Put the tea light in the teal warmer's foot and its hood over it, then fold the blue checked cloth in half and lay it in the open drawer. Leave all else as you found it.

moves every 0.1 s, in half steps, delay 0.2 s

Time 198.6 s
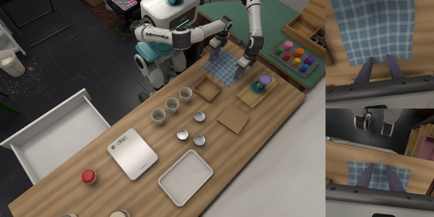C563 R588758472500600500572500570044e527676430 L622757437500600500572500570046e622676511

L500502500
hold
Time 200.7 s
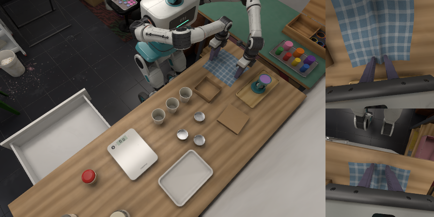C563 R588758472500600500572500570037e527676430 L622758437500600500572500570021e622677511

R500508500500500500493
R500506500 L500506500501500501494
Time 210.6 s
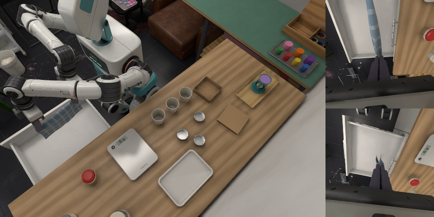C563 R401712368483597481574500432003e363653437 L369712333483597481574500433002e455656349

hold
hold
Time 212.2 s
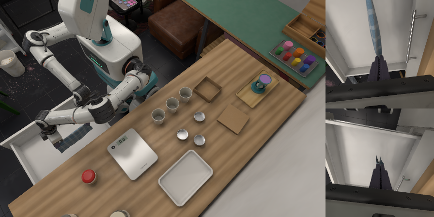C563 R397780363481597483567500426003e361677420 L362780331481597482568499426002e443682338

R491598505e475594485 L491598505e478570493
R482588513e469586496 L484588512e476572500
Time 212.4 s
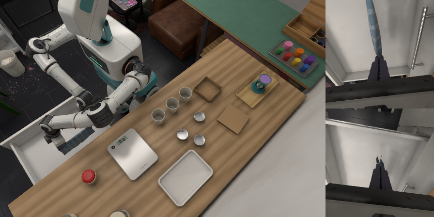C563 R397789363481597483568500426003e360687417 L362789330481597482568500426002e441689337

R473572524e466562507 L473572524
R467560535e470536511 L466558534
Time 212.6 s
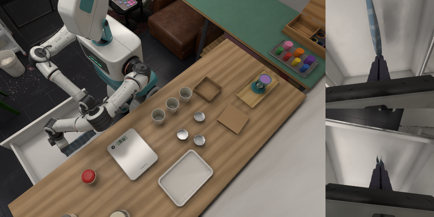C563 R395799364481597483568500426003e356697416 L360799332481597482568500426002e438698337

R464552541e474516513 L461552541
R461550544e471518516 L463550542
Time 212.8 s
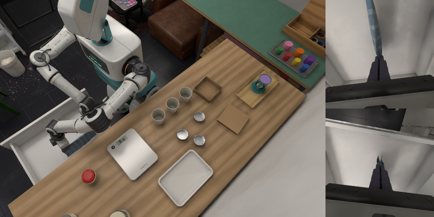C563 R392806368481597482567500426003e353701418 L357806335481597482568500426002e434702340

R461550544e468518518 L461550541
R461550544 L460550542
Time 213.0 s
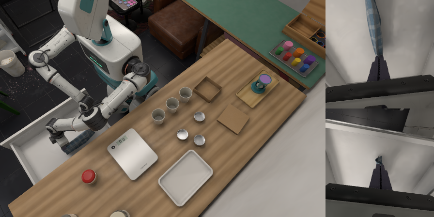C563 R386813374481597482568500426003e350703420 L351813341481597482568500426002e429707343

R460548542 L460550542
R463548542 L461548541
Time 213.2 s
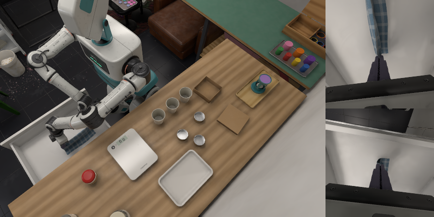C563 R383817378481597482568500426003e346705422 L348817345482597482568500426002e424712348

R467544538e463548531 L466542537
R472536531e460554537 L472534531
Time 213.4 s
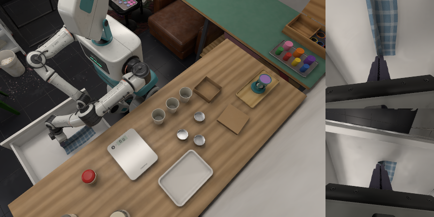C563 R378824383481597482568500426003e343708424 L343824351482597482568500426002e420718353

R482520519e479534522 L484520518
R494506505 L494508505
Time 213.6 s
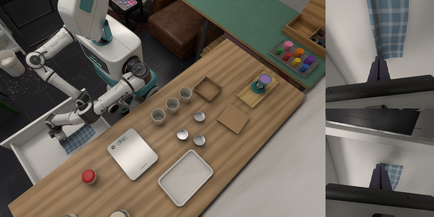C563 R375827387481597483567500426003e339714428 L340827354481597482568499426002e417722358

hold
hold
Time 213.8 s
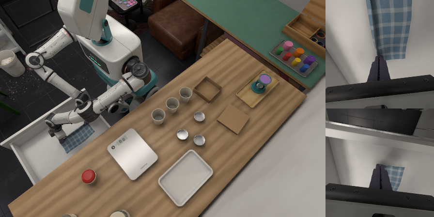C563 R375827387481597482568500426003e338715429 L340827354481597482568499426002e416723359

hold
hold
R500500500500500500520 L500500500500500500520
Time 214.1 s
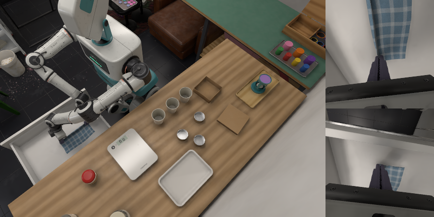C563 R375827387481597482568500426003e338715429 L340827354481597482568500426002e416723359

hold
hold
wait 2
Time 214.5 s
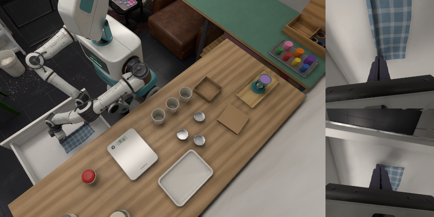C563 R375827387481597482568500426022e338715429 L340827354481597482568500427012e416723359

hold
hold
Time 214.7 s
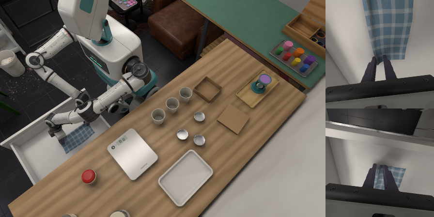C563 R375827387481597482568500426023e338715429 L340827354481597482568500426022e416723359

R490500512e488508514 L490502512
R475502529e467514535 L475502529e487526528
R472486531e463500539 L470484533e489520524
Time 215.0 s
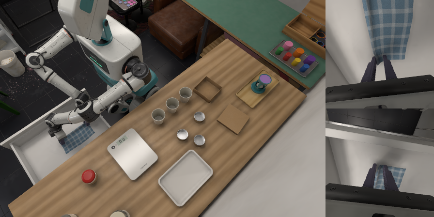C563 R375827387481597482568500426023e337715430 L340827354481597482568500426022e416723360

R479458522 L479458522
R491426508 L490426507
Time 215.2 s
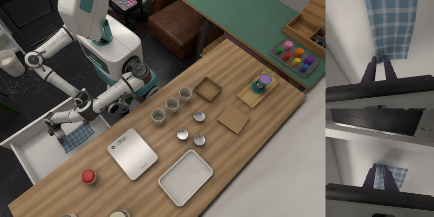C563 R372828391481597483567500426023e332716435 L336827358481597482568500426022e415726363

R500404500501500501516 L500406500500500500516
R507394490 L507394490
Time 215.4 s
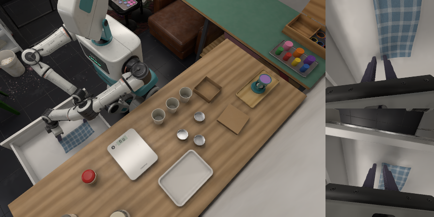C563 R370819392481597482568499426023e330710437 L334819360481597482568500426022e414721361

R512394486500500500530 L515392486500500500530
R516396482 L519394482
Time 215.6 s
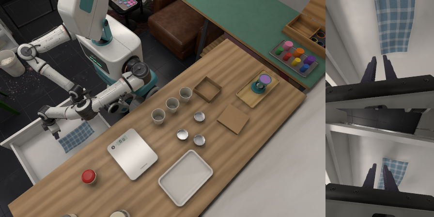C563 R370810392481597482568500426023e329702438 L335810359481596482568499426024e416713357

R519396480501500499530 L518396481501500499507
R516412482 L516412482
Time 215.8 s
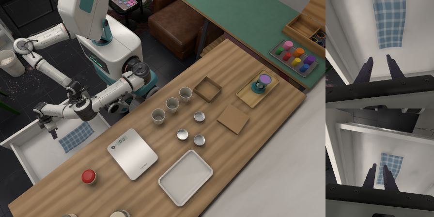C563 R372795390481596482568499426052e329695439 L337795357480596481568500426052e419705352

R512434486 L512434486
R506462492 L506462492
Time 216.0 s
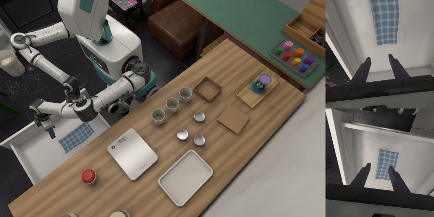C563 R374787388482597482568499427060e330689440 L338787355481596482568500426060e422699350

R502486496 L503486497
R500498497
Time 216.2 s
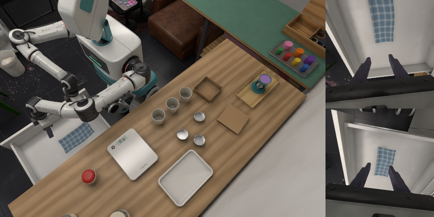C563 R375781387482597482568499426060e331687440 L340781354481597482568500426060e423696349

hold
hold
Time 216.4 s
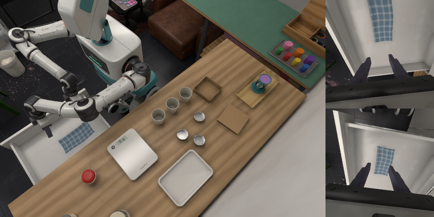C563 R375780387482597483568500426060e331687440 L340780354481597482568500426060e424696349

hold
hold
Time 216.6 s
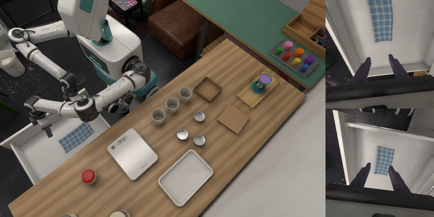C563 R375780386482597483568500426060e331687440 L340780354481597482568500426060e424696349

hold
hold
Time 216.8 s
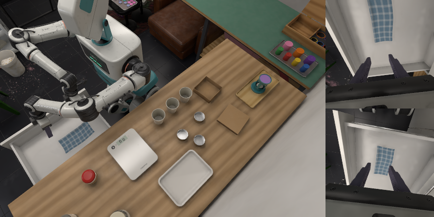C563 R375780386482597483568500426060e331687440 L340780354481597482568500426060e424696349

hold
hold
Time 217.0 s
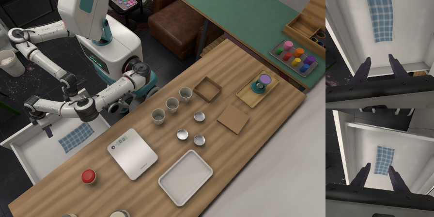C563 R375780386482597483568500426060e331687440 L340780354481597482568500426060e424696349

hold
hold
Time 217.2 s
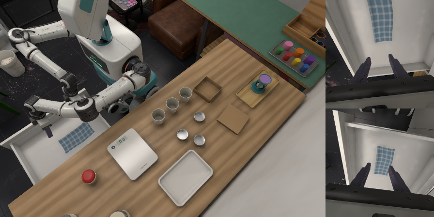C563 R375780386482597483568500426060e331687440 L340780354481597482568500426060e424696349

done
